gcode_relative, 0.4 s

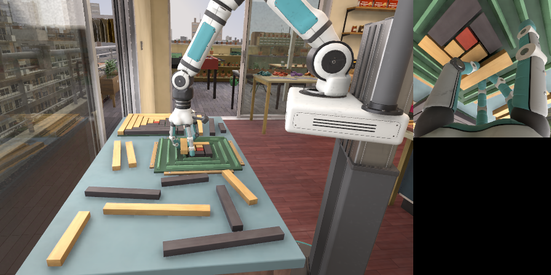R 537 56 43, 0 -1 -100, 91 41 0, 24, tips 0 -21 147, 94 -31 143, 11 16 146, -12 16 146, -89 -29 145. Base. Camera 180 906 424, 27 -89 -36, -95 -30 3

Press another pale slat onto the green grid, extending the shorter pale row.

G91 G1 X-2.2 Y0.1 Z-4.1 A-0.1 B0.0 C0.5 S26.7
M100 (thumb) 0.0 -18.1 9.7
M100 (middle) 1.2 12.9 5.2
M100 (ring) -1.0 14.9 6.7
